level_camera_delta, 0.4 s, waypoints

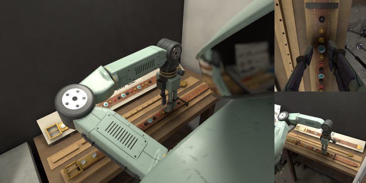R 86 527 597, 0 100 0, 60 0 -80, 33. Base. Camera 576, -5 60 80, 100 8 0

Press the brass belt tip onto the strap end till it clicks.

R540487571500496500516
